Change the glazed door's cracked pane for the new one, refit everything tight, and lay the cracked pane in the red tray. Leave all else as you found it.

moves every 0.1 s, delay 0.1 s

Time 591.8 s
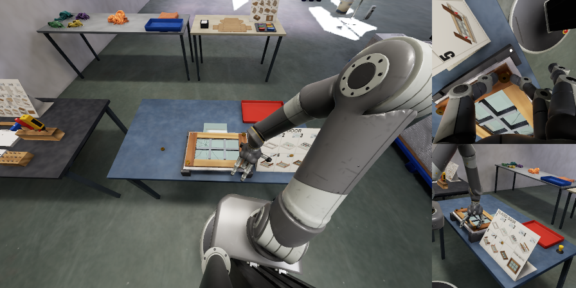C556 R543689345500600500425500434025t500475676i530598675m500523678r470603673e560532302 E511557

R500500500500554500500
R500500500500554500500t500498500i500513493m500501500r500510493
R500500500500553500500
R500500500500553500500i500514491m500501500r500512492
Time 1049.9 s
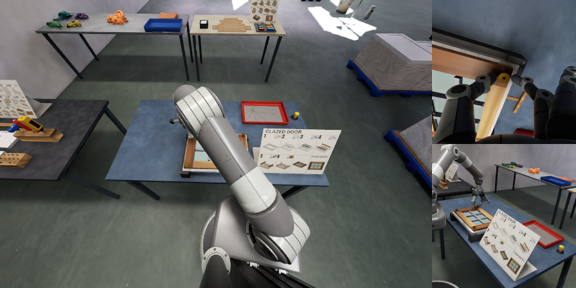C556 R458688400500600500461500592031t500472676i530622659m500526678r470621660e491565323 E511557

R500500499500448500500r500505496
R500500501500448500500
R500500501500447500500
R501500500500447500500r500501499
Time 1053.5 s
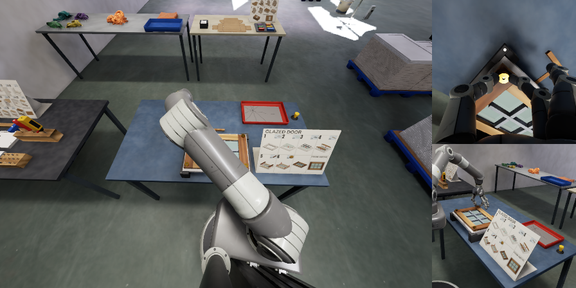C556 R458689400500600500590500543018t500478675i530594676m500519678r470595677e476572315 E511557

R501500499500553500500
R501500499500553500500t500510497m500483494e483515489
R500500499500553500500t500502499m500496499
R500500499500539499500t500499500m500501500
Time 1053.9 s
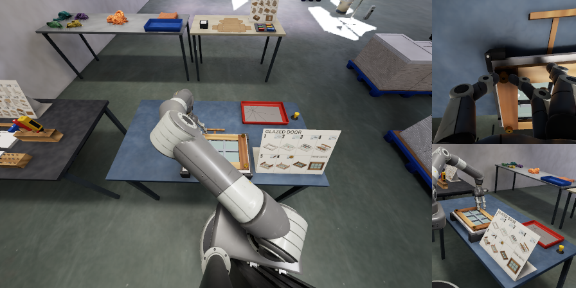C556 R459688400499600500592501461018t500478675i530594676m500519678r470595677e469578310 E511557

R500500500500498499500t500498500m500502500
R500500500500461500500t500497500m500503500
R501500500500448500500t500497500m500503500
R501500500500446500500t500497499m500503499
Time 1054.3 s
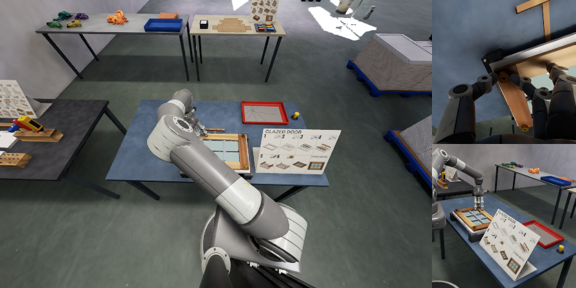C556 R458688400500600500597500477025t500474676i530594676m500523679r470595677e472575312 E511557

R500499500500446500500m500502499e514488509
R500499500500447500500t500499500i500513493m500502500r500513493
R500500499500447500500i500517491r500517491
R500500500500447500500i500521488r500519489
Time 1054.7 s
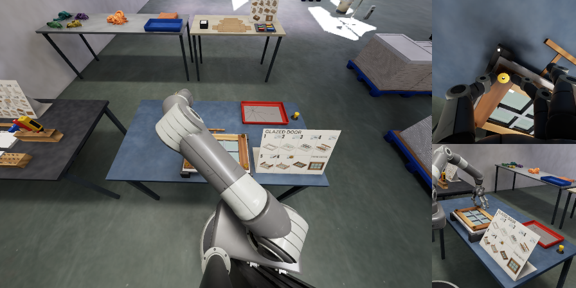C556 R459689400500600500582500557029t500472675i530600673m500525678r470601674e478570317 E511557

R500499500500447500500i500517488r500515490
R500499500499447500500i500513491r500509493
R501499500499447500500i500508493r500505495
R501500500500447501500r500505496e515495509
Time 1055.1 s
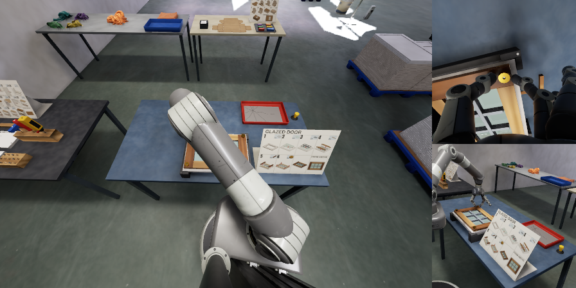C556 R458689400500600500512500599030t500472675i530621660m500525678r470618663e486566321 E511557

R501500500500447501500i500502498r500508493
R500500499500448500500t500499501r500507494
R500499500500448500500
R500499500500447500500i500501500
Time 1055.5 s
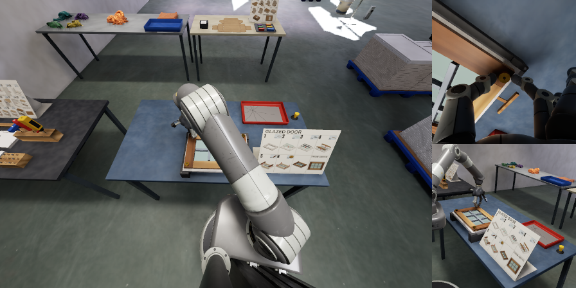C556 R458688400500600500435500576031t500472676i530624657m500525678r470624658e493564325 E511557

R500499500500447500500r500501499
R500500500500447500500
R501501500500447500500
R501500500500447500500
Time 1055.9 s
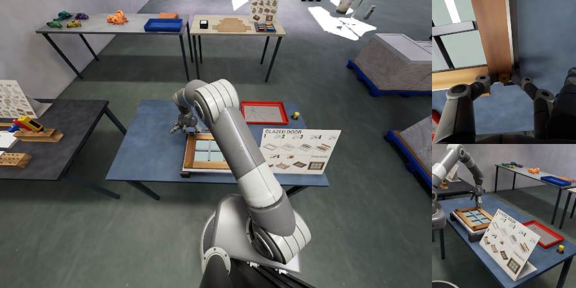C556 R458688400500600500400500503031t500471676i530625657m500525678r470624658e501564330 E511557

R500500500500447500500e512501507
R500500500500448500500t500506500m500495500
R500500500500448500500
R500500500500454500500t500506500m500495500
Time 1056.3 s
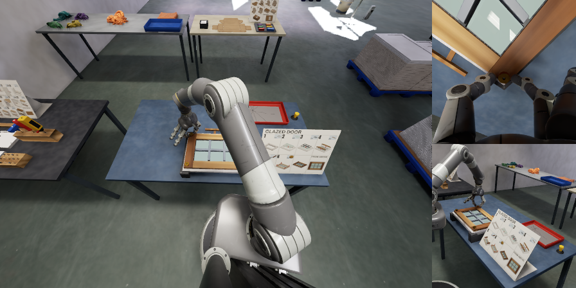C556 R459688400500600500431500428027t500473676i530625657m500523678r470624658e507564333 E511557

R500500500500475500500t500506500m500495500
R500500500500493500500t500503499m500495499
R500500500t500508496i500497503m500486494r500498502
Rt500514494i500493506m500477490r500494505
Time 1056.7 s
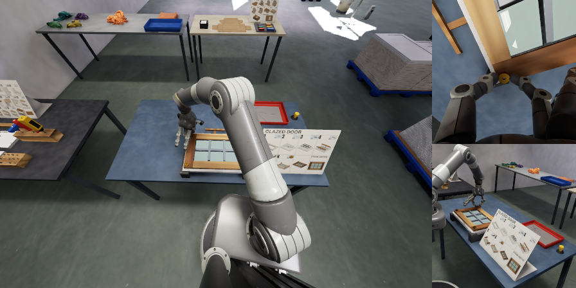C556 R459688400500600500459500409021t500477677i530625657m500521679r470624658e509565334 E511557

R500500500500508500500t500516493i500492507m500475489r500490508
R500499500500528500500t500516494i500492506r500491507
R500499500500546500500i500492506r500492506
R500499500500553500500i500492506r500492505
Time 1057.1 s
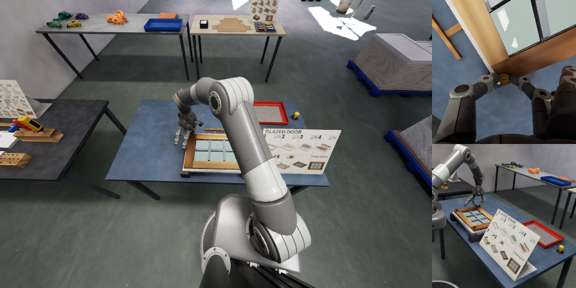C556 R458688400500600500434500425018t500478675i530615665m500520678r470614666e506564333 E511557

R500499500500553500500i500492505r500492505e484498490
R500499500500553500500i500493504r500493505
R501499500500553500500i500496502r500492504
R501499500500553500500i500494503r500495503
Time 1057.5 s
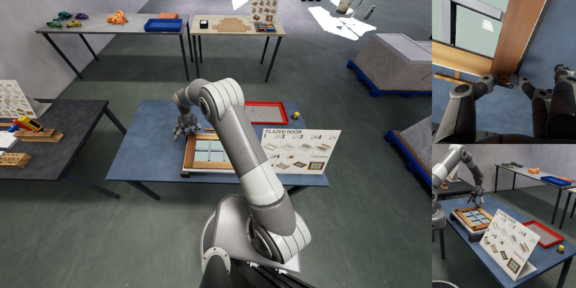C556 R458688400500600500400500499018t500479675i530606671m500520678r470606671e499564329 E511557

R501499500500553500500i500493504r500499500
R501500500500553500500r500498501e483502490
R501500500500553500500i500495502
R501499500500553500500
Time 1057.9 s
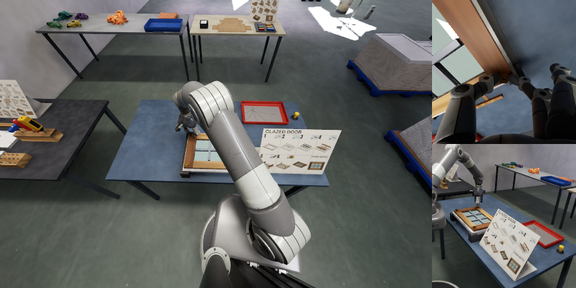C556 R458688400500600500432500573018t500479675i530599675m500520678r470601674e492565324 E511557

R501499500500553500500
R501500500500553500500i500497501r500498501
R501500500500553500500
R502499500500553500500e481507488
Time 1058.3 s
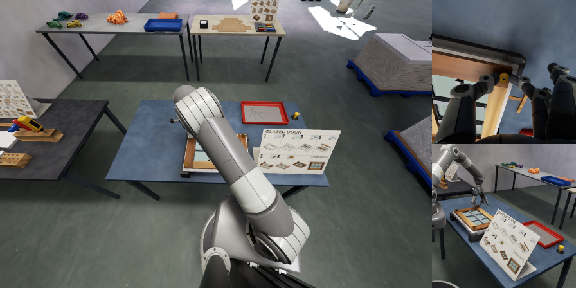C556 R458688400499600500509500600018t500479675i530596676m500520678r470599675e485567321 E511557

R502500500500553500500
R501500499500553499500
R501500499500553499500
R501500499500553500500
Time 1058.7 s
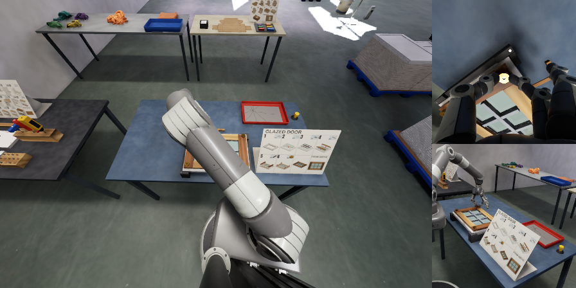C556 R458688400500600500580500560018t500479675i530594676m500520678r470598675e477571316 E511557

R502500499500553500500
R501500499500553500500
R501500499500553499500t500510497m500484494
R501500499500553499500t500502499m500496499
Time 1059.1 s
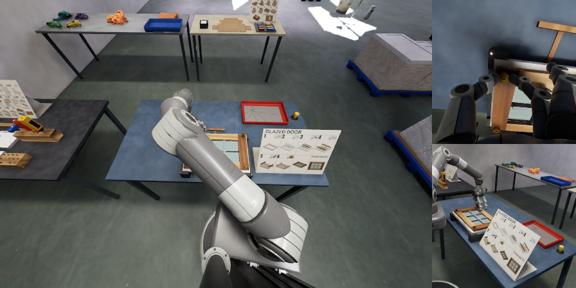C556 R458688400499600500598501482018t500479675i530594676m500519678r470598675e471576312 E511557

R501500499500540500500t500499500m500501500e487514492
R501500499500498500500t500498500m500502500
R500500500500461500500t500497500m500504500
R501500500500447500500t500497500m500504500
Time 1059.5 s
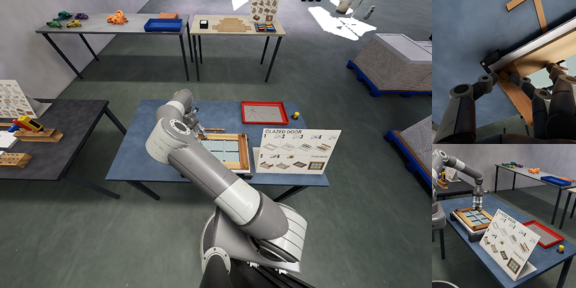C556 R459688400500600500590500457023t500476676i530594676m500521678r470598675e470577311 E511557

R500500500500446500500
R500500499500447500500t500498499
R500499500500446500500i500511494m500501500r500510494
R500499500500447500500t500499500i500520489m500501500r500516490
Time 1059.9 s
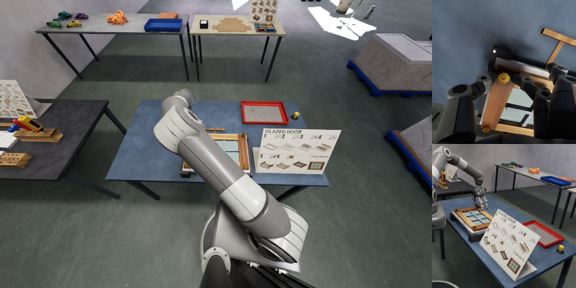C556 R459688400500600500592500539029t500473676i530595676m500525678r470598675e477571316 E511557

R500499500500447500500i500520489r500516490e514491509
R500500499500447500500i500515490r500516489
R500500500500447500500i500512491r500512491
R501500500500447500500r500508493
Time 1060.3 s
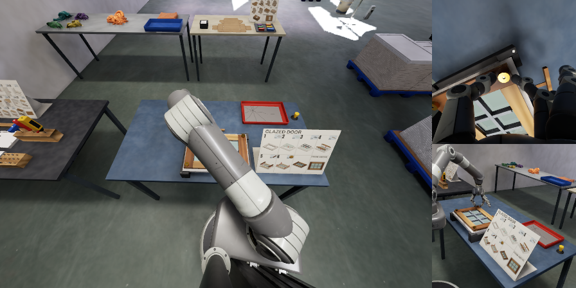C556 R458689400500600500533500594030t500472676i530617664m500526678r470619662e484567320 E511557

R501499500500447500500i500506495
R500499500499448500500r500503498
R500500500499447500500e514498510
R501500500500447500500
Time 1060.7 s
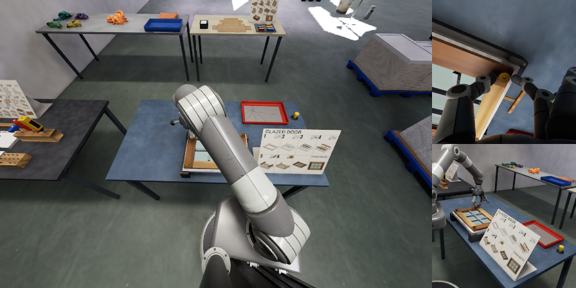C556 R458688400500600500452500588030t500472676i530623658m500526678r470622659e492565324 E511557

R501500500500447500500i500502498
R500499500500447500500
R500499500500448500500
R500500500500448500500
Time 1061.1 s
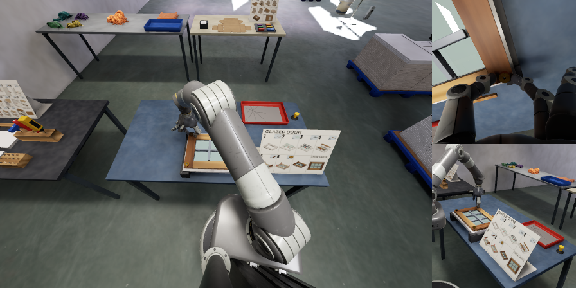C556 R458689400500600500403500523030t500472676i530623659m500526678r470625657e499564328 E511557

R500500500500447500500t500505500i500502498m500495500
R500500500500447500500e513502508
R501500500499454500500m500495500
R500500500499475500500t500505500m500499500
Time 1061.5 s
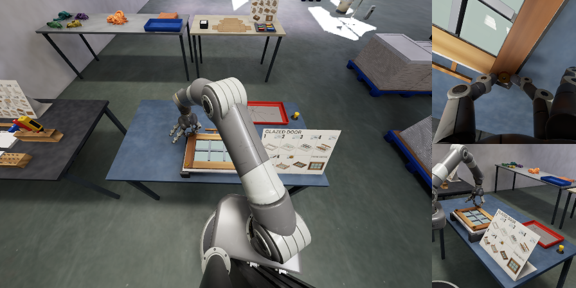C556 R458688400500600500417500445024t500476676i530622659m500523678r470625657e505564332 E511557

Rt500504499i500502498m500493498r500499501
R500500500500500500500t500509497i500499501m500484494r500494505
Rt500514494i500495504m500475489r500493506
R500500500500507500500t500514494i500492506m500476489r500492506
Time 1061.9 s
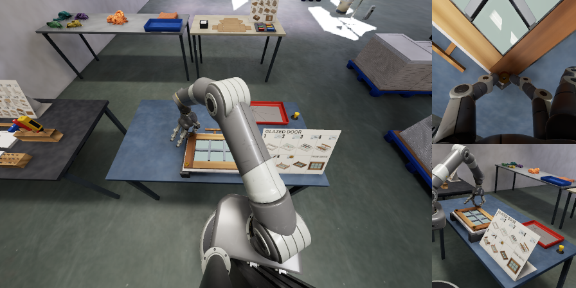C556 R458688400500600500425500434020t500478676i530621661m500521678r470622659e506564333 E511557

R501500500500528500500t500515494i500491507m500475490r500492506
R501500500500547500500i500492506r500492506
R500500500500553500500i500492505r500492505
R501500500500553500500i500495503r500492505e483498489
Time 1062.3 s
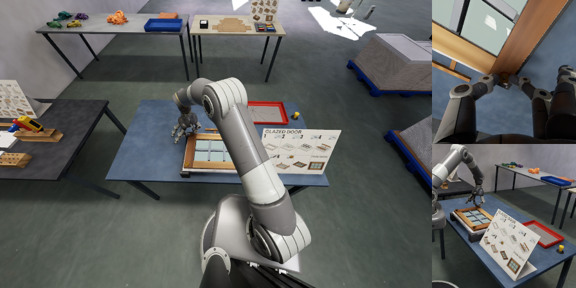C556 R458688400500600500402500479018t500479675i530611668m500520678r470612666e501564330 E511557

R501500500500553500500i500496502r500492505
R501500500500553500500i500494503r500492505
R501500500500553500500r500492505
R501500500500554500500i500494503r500492504
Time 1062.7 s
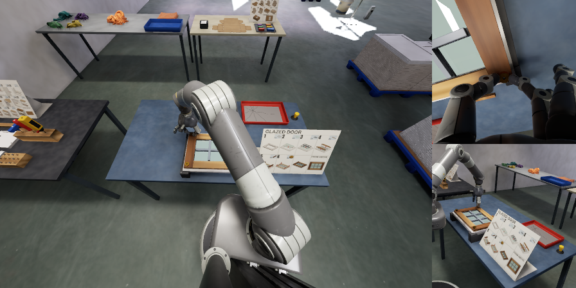C556 R458688400499600500418500558018t500479675i530604672m500520678r470603672e494564326 E511557

R501500500500554499500i500494503
R501501500500553499500
R501501500500553500500i500495502r500497501e482506489
R501500499500553500500
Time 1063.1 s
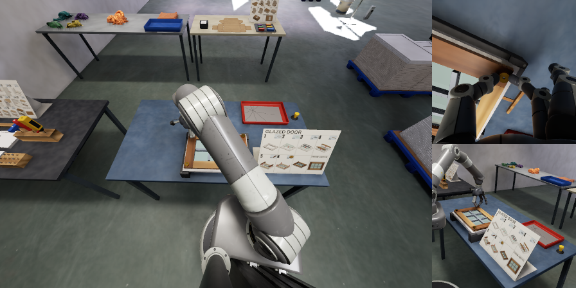C556 R458688400500600500488500599018t500479675i530597675m500520678r470596676e487566321 E511557

R501501499500553500500
R501501499500553500500
R502501499500553500500
R500503499500553500500t500512496m500481492r500501500
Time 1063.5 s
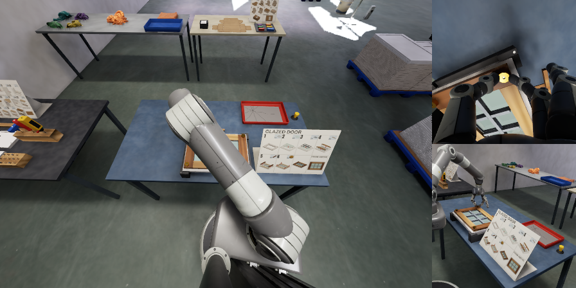C556 R459688400499600500565500576011t500481674i530594676m500515676r470594676e480569317 E511557

R499505498499554500500t500506498i500503499m500488495r500503499
R498505498499554499500t500506499i500504498m500488495r500504498e480517489
R498506499499553499500t500507498m500486494e479520489
R498506499500553500500t500508497m500485493
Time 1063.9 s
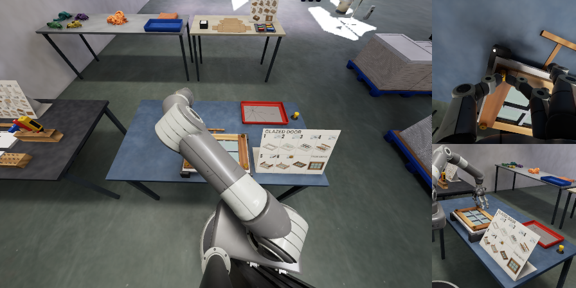C556 R459687400500600500600500502004t500485673i530597675m500513676r470597675e472574313 E511557

R498506499500553500500i500499500m500484493r500499500
R498506499499547499500
R498506500499526499500t500508497i500498501m500482492r500498501
R497506499500507500500
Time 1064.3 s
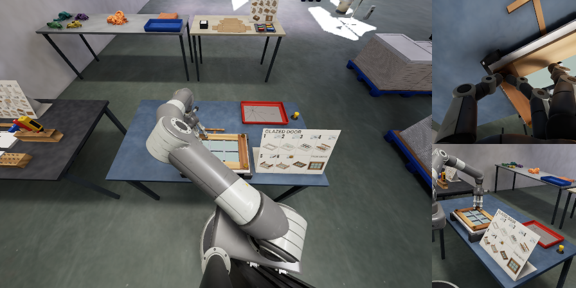C556 R459687401500600500576500435005t500486673i530597675m500514676r470597675e467580310 E511557

hold
Ri500498501r500498501
R499501500500500500500
hold
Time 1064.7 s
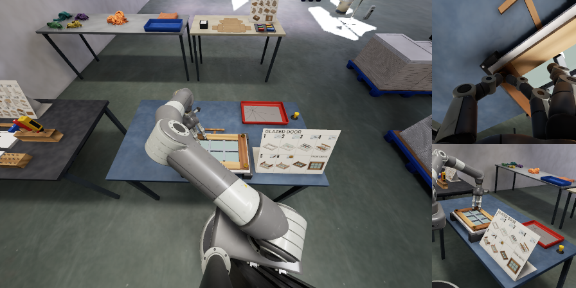C556 R459687400500600501575500433004t500486673i530595676m500513676r470595676e467579309 E511557

R499501500
hold
R500500500500500500500
hold
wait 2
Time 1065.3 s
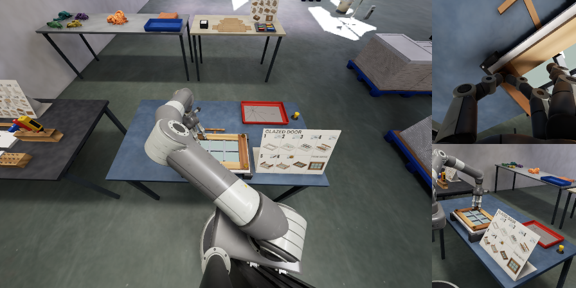C556 R459687400500600501574501433004t500486673i530595676m500513676r470595676e467579309 E511557

R498503499
R497506498499500500500t500504498i500505498m500488494r500505498
R496507498t500493501i500516491m500502499r500518490
R497505499499499500500t500492502i500525485m500507501r500523487
R497495498t500481503i500520487m500518503r500521487
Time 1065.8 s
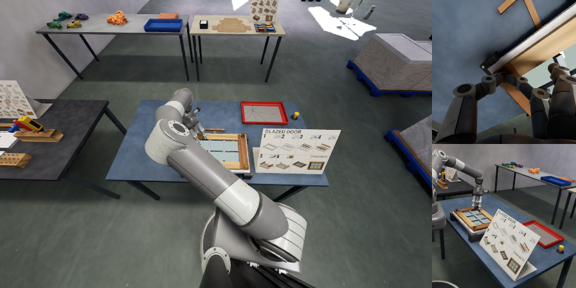C556 R459687400500600501574500433005t500485672i530604671m500514675r470605671e466580309 E511557

R498482498t500469503i500514489m500529503r500515489
R503464498t500468501i500508493m500530501
R507452495500499500500t500476500m500522500
R518453486499492500500t500487500
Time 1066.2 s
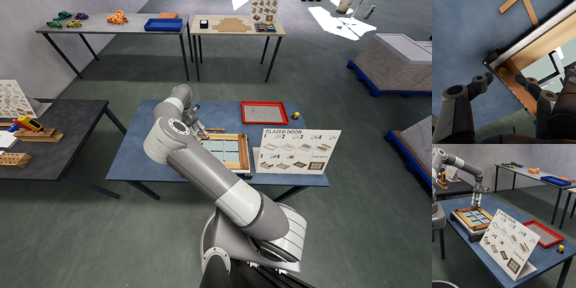C556 R459676399500600501575500434064t500456676i530623658m500543678r470624658e469571305 E511557

R530459477499485500500
R536462472499483500500
R538463470499482500500
R538464470499482499500
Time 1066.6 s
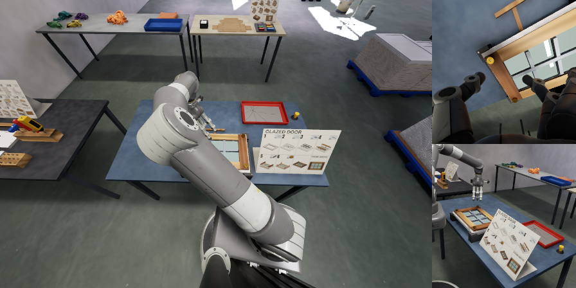C556 R472657389499600501587501451080t500448676i530625657m500551678r470625657e479550295 E511557

R538464471499483499500e531463473
R538464471499483499500
R537465471499482499500
R535468473499483499500
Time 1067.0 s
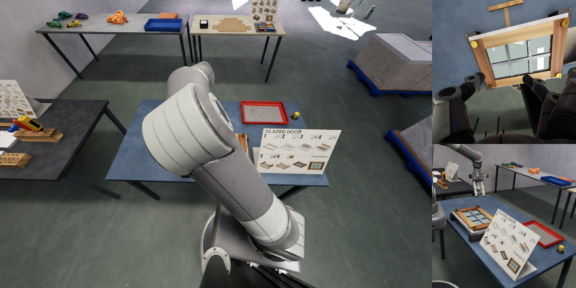C556 R489641376499600501597501477080t500448676i530625657m500551678r470625657e496533282 E511557

R531474476499484499500
R521490484499490499500
R512505491
R504508497499499498500
